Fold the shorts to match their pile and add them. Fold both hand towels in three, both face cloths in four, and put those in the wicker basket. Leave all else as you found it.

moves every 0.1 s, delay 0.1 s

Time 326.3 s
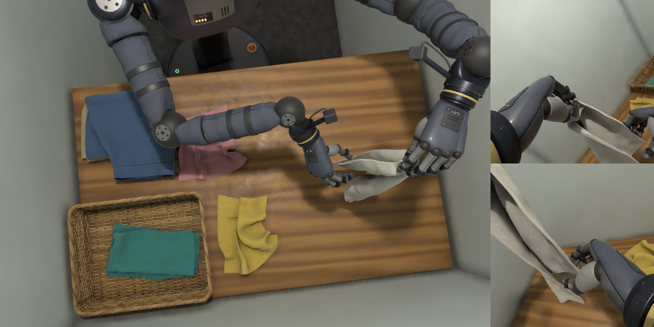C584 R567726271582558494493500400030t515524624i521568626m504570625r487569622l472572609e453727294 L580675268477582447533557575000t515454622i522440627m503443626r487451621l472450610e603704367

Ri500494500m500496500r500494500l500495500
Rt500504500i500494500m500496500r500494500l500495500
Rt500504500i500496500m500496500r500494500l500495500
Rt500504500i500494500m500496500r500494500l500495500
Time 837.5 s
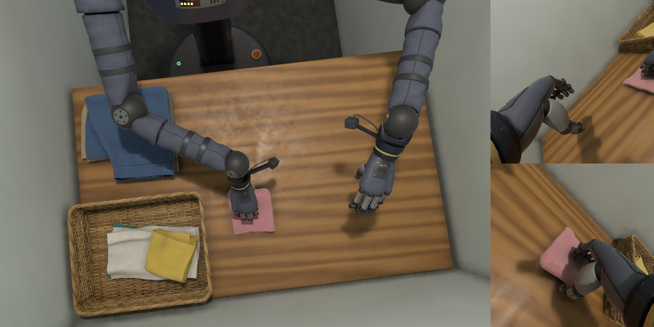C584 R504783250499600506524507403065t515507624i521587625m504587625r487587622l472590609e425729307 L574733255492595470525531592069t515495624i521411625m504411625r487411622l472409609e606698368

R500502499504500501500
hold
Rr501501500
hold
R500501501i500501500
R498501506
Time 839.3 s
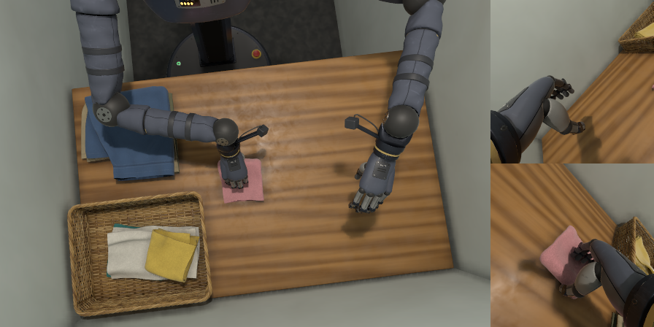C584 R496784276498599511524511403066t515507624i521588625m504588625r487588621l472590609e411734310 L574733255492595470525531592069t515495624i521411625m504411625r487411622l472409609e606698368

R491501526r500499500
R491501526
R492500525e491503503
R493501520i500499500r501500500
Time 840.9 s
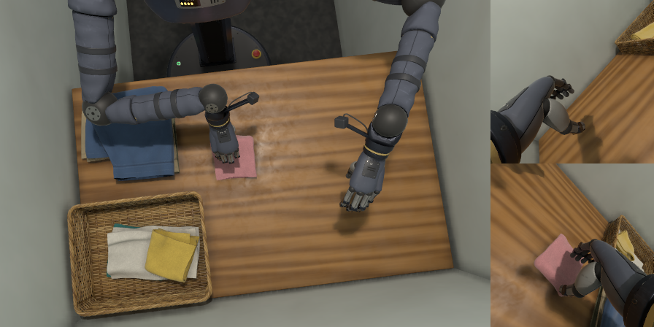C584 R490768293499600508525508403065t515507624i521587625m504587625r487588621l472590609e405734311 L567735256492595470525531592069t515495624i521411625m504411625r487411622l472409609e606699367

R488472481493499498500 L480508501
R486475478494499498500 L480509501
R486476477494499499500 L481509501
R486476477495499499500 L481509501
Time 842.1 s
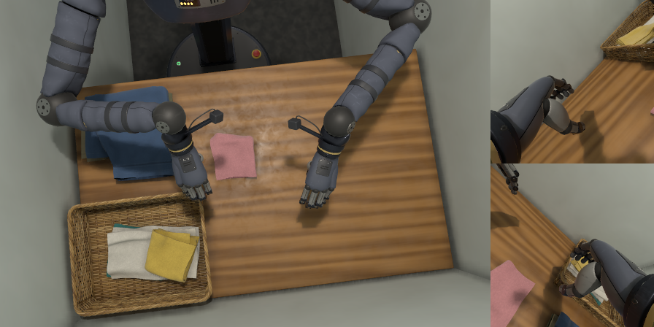C584 R472736263505599486529485406066t515507624i521587625m504587625r487588621l472590609e386716306 L543746258492595470523531592069t515495624i521411625m504411625r487411622l472409609e601707359

R485478477496500499500 L482509501
R488483481497500499500 L485507501
R492487487 L489505501
R496492493
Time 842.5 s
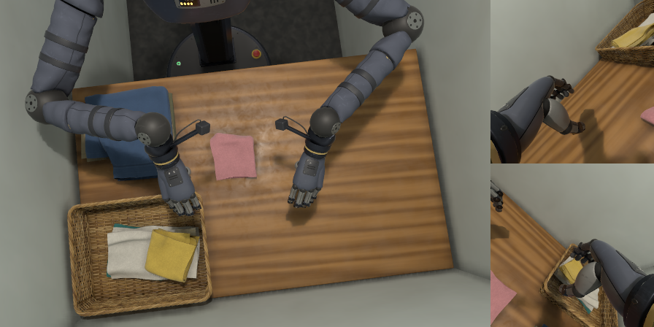C584 R466728254506598481530480407066t515507624i521587625m504587625r487588621l472590609e382711306 L536750258493595470523531592069t515495624i521411625m504411625r487411622l472409609e599711356

R499498498499500500500
hold
L500500500
hold
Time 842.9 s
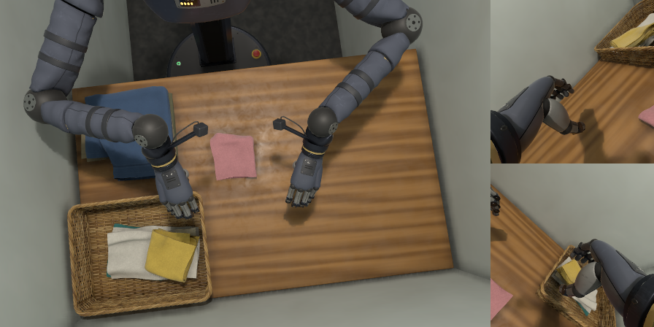C584 R466727253506598480530479407066t515507624i521587625m504587625r487588621l472590609e381710306 L535750258492595470523531592069t515495624i521411625m504411625r487411622l472409609e598711356

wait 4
L494504501
L486510501
L478516502500501500500
L473519502500502500500
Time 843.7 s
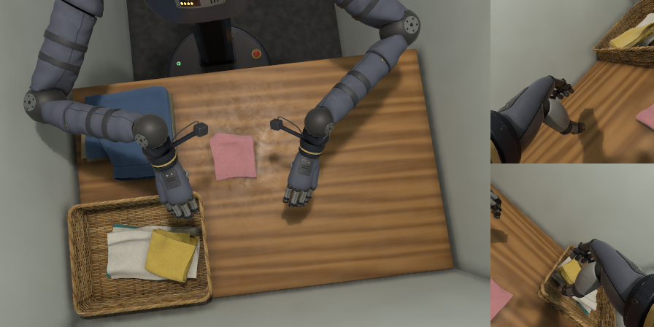C584 R466727253506598480530479407066t515507624i521587625m504587625r487588621l472590609e381711306 L532752258492595470523531592069t515495624i521411625m504411625r487411622l472409609e597713355

L470522502
L470522502500501500500e484516487
L470522502500502500500
L470521502500502499500
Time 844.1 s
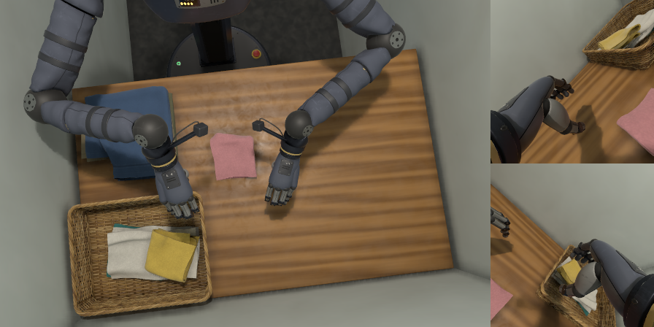C584 R466727253506598480530479407066t515507624i521587625m504587625r487588621l472590609e381711306 L520761259492595470525531592069t515495624i521411625m504411625r487411622l472409609e591721350

L470522503500502499500
L470521502500503500500
L473519501
L476516501500502500500
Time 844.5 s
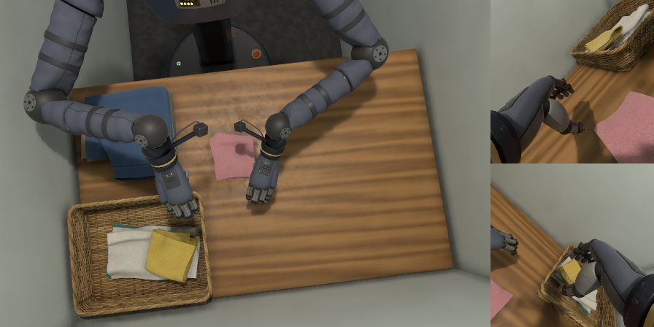C584 R466727253506598480530479407066t515507624i521587625m504587625r487588621l472590609e381711306 L507771260491595471528530591069t515495624i521411625m504411625r487411622l472409609e583728346

L478513501
L480511500
L486513501500501500500
L492514501e493505499
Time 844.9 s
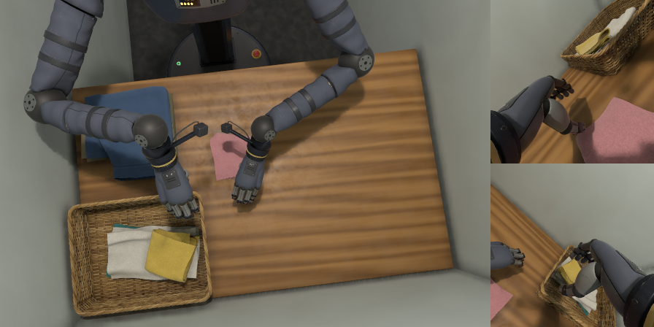C584 R466727253506598480530479407066t515507624i521587625m504587625r487588621l472590609e381711306 L497777260491595471530530590069t515495624i521411625m504411625r487411622l472409609e575734343

L496514500e496504500
L499513500
L500510500
L500506500
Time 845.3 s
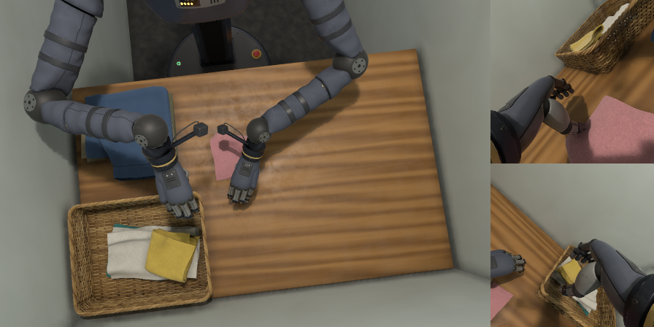C584 R466727253506598480530479407066t515507624i521587625m504587625r487588621l472590609e381711306 L495783260491595471531530590069t515495624i521411625m504411625r487411622l472409609e573736343

L500503500
L500502500
R500501500
hold
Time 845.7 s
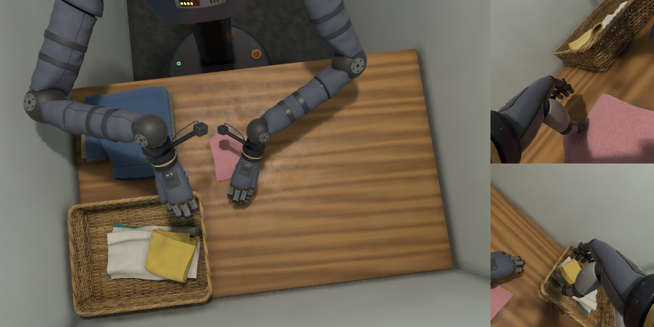C584 R466727253506598480530479407066t515507624i521587625m504587625r487588621l472590609e381711306 L495784260491595471531530590069t515495624i521411625m504411625r487411622l472409609e573737343

L501501499t501501500
L502501495
L505501490499499501500
L508501484498497501500
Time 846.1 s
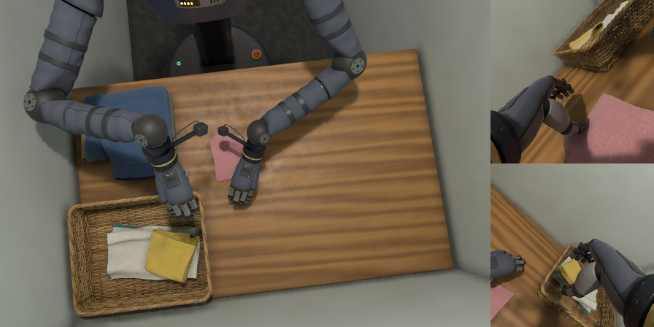C584 R466727253506598480530479407066t515507624i521587625m504587625r487588621l472590609e381711307 L495784259490595471531530590070t516496624i521411625m504411625r487411622l472409609e572737343

L510501479498497500500t499500500
L510501477498497500500
L511501476498497500500t498499500
L511500477498497501500
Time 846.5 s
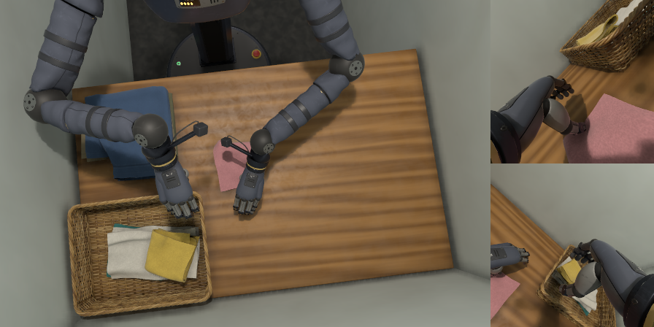C584 R466727253506598480530479407066t515507624i521587625m504587625r487588621l472590609e381711307 L499784250491595469526532591071t516497624i521411625m504411625r487411622l472409609e571736341

L511500477498497501500e494496492
L511501477498497500500e493496492
L511501477498497500500e492497492
L510500477498497501500t499498500e492498492
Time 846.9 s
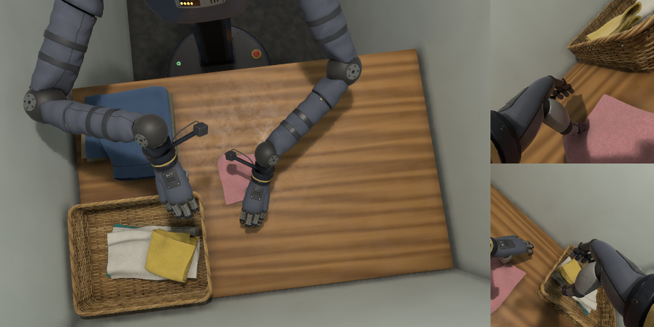C584 R466727253506598480530479407066t515507624i521587625m504587625r487588621l472590609e381711307 L504784241492594467522534591071t515496624i521411625m504411625r487411622l472409609e568734338

L510500476497497501500e491499492
L511500477497496500500
L511500477497497500500t499499501
L511500477497497500500
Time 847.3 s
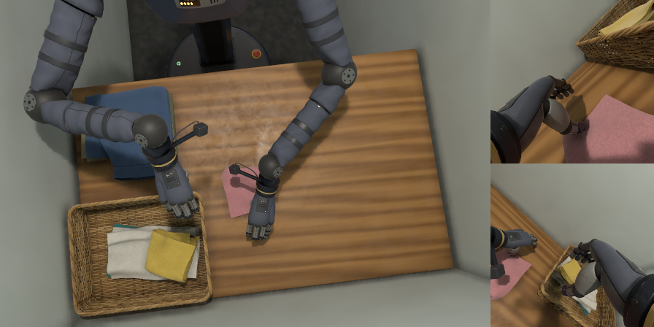C584 R466727253506598480530479407066t515507624i521587625m504587625r487588621l472590609e381711307 L508784231493593464517537591069t515495624i521411625m504411625r487411622l472409609e564733334

L510500478497497500500
L511501478497497500500
L511501477497497500500
L512501477497497500500
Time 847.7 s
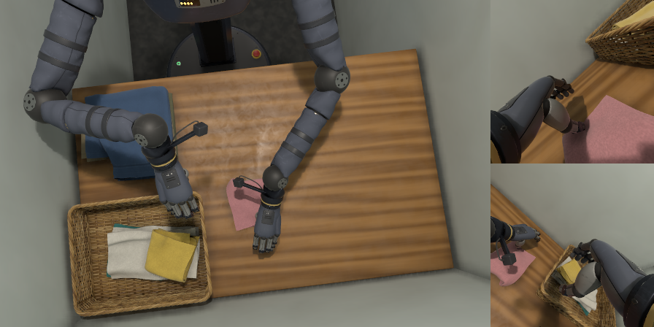C584 R466727253506598480530479407066t515507624i521587625m504587625r487588621l472590609e381711307 L513783221495592460514540591069t515495625i521411625m504411625r487411622l472409609e560732330

L512501478497498501500t499500499
L511500478497498501500
L512501477497497500500t500501499
L511501477497497500500
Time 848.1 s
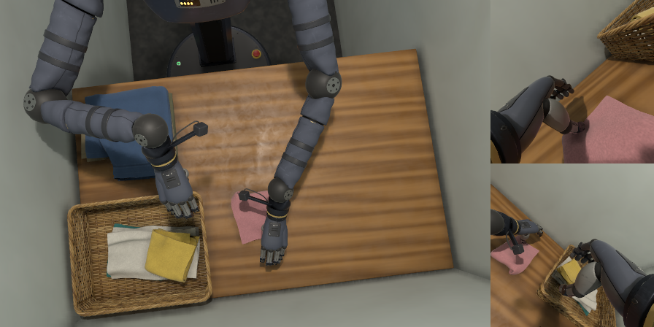C584 R466727253506598480530479407066t515507624i521587625m504587625r487588621l472590609e381711307 L518783211495590457510543590069t514495624i521411625m504411625r487411622l472409609e553730326

L511500478497497500500
L509501482t500501500
L507500487498498500500
L505500493
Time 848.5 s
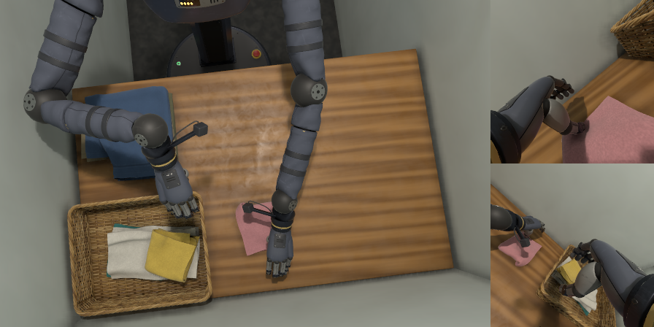C584 R466727253506598480530479407066t515507624i521587625m504587625r487588621l472590609e381711307 L522783203496589454507546589070t515495624i521411625m504411625r487411622l472409609e543726320

hold
hold
Lt499501500
L500500499t499495500i500505500m500504500r500504500l500504501
L500496499i500503500m500501500r500506500l500506501
